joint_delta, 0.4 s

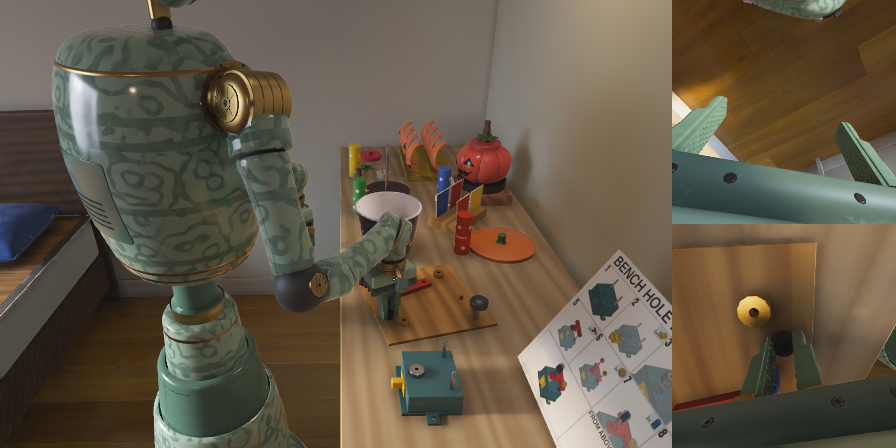R joints -10 24 -2 105 58 -109 -25, 288 -341 26, 0 0 -100, -93 38 0, 18. L joints 13 -1 -38 86 45 -116 77, 346 40 31, 0 0 -100, 0 100 0, 110. Torso joints 447. Base. Camera -468 -922 773, 63 62 -48, 69 -72 -3

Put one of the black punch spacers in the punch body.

R494506531569568400555498 L500500500501500499500500 B500500500
